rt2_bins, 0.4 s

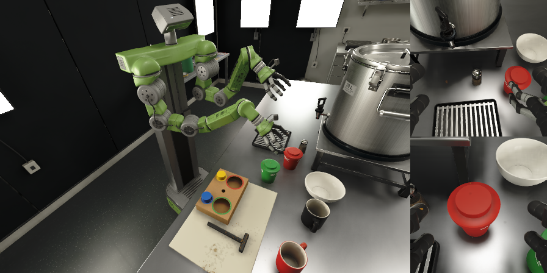R 648 122 147, 75 23 -62, 30 -95 1, 102, tips 18 -59 146, 18 58 147, -18 59 147, -18 -59 147. L 543 262 338, 78 11 -61, 14 -99 1, 110, tips 18 63 147, 18 -63 147, -18 -63 147, -18 63 147. Base. Camera 913 -609 751, -60 53 -60, 70 71 -8

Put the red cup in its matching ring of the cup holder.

0 131 134 127 128 127 130 49 128 128 128 128 128 128 128 128 128 128 128 128 128 128 128 128 128 128 32 128 128 128 128 128 128 128 128 128 128 128 128 128 128 128
